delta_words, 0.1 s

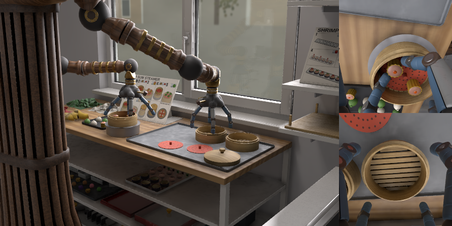R 225 587 2034, 0 100 0, 2 0 100, 186, tips 0 -103 179, 103 0 179, 0 103 179, -103 0 179. L -231 563 2164, -5 100 -1, 18 0 -98, 39, tips 0 30 179, 137 0 164, 0 -29 179, -137 0 164. Base. Camera 670, 0 25 97, 100 0 0

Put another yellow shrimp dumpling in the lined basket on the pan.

R right 0 close 1t500500500i500500501m500500500r500500500 L right 0 open 1t500501500i507500494m500500500r493500495 B500500500
